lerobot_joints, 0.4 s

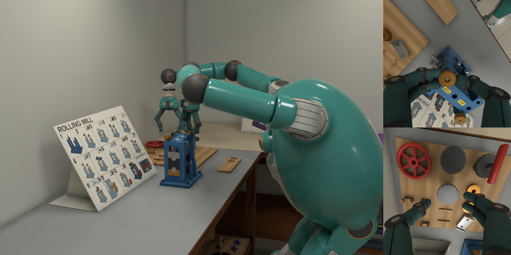R joints 115 85 -90 82 -75 85 26, 555 -412 918, -1 0 -100, -100 8 1, 62, tips 0 -40 145, 12 39 146, -12 39 146. L joints 128 28 -74 88 -76 94 -153, 435 -88 973, 0 0 -100, -48 88 0, 23, tips 0 22 130, 12 -18 130, -12 -17 130. Torso joints 393. Base. Camera 313 1592 1369, 7 -97 -22, -100 -7 -1
{"right_j1.pos": 115.4, "right_j2.pos": 85.1, "right_j3.pos": -90.3, "right_j4.pos": 82.0, "right_j5.pos": -75.0, "right_j6.pos": 85.3, "right_j7.pos": 25.6, "right_grip.pos": 49, "right_thumb_x.pos": 0.0, "right_thumb_y.pos": -40.1, "right_thumb_z.pos": 145.4, "right_index_x.pos": 11.5, "right_index_y.pos": 38.8, "right_index_z.pos": 146.4, "right_middle_x.pos": -11.5, "right_middle_y.pos": 38.8, "right_middle_z.pos": 146.4, "left_j1.pos": 128.2, "left_j2.pos": 28.4, "left_j3.pos": -73.7, "left_j4.pos": 87.5, "left_j5.pos": -75.8, "left_j6.pos": 93.7, "left_j7.pos": -153.3, "left_grip.pos": 18, "left_thumb_x.pos": 0.0, "left_thumb_y.pos": 22.0, "left_thumb_z.pos": 129.7, "left_index_x.pos": 11.5, "left_index_y.pos": -17.8, "left_index_z.pos": 129.8, "left_middle_x.pos": -11.5, "left_middle_y.pos": -17.5, "left_middle_z.pos": 129.9, "t1.pos": 392.7, "forward.pos": 0.0, "left.pos": 0.0, "turn_left.pos": 0.0}

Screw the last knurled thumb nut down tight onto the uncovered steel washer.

{"right_j1.pos": 115.4, "right_j2.pos": 85.1, "right_j3.pos": -90.3, "right_j4.pos": 81.9, "right_j5.pos": -75.0, "right_j6.pos": 85.3, "right_j7.pos": 25.6, "right_grip.pos": 49, "right_thumb_x.pos": 0.0, "right_thumb_y.pos": -39.5, "right_thumb_z.pos": 145.3, "right_index_x.pos": 11.5, "right_index_y.pos": 38.7, "right_index_z.pos": 146.5, "right_middle_x.pos": -11.5, "right_middle_y.pos": 39.1, "right_middle_z.pos": 146.2, "left_j1.pos": 131.2, "left_j2.pos": 29.2, "left_j3.pos": -77.8, "left_j4.pos": 87.4, "left_j5.pos": -72.6, "left_j6.pos": 90.5, "left_j7.pos": -111.6, "left_grip.pos": 22, "left_thumb_x.pos": 0.0, "left_thumb_y.pos": 23.9, "left_thumb_z.pos": 129.2, "left_index_x.pos": 11.5, "left_index_y.pos": -20.8, "left_index_z.pos": 129.8, "left_middle_x.pos": -11.5, "left_middle_y.pos": -20.6, "left_middle_z.pos": 130.0, "t1.pos": 392.7, "forward.pos": -0.1, "left.pos": 0.0, "turn_left.pos": 0.0}
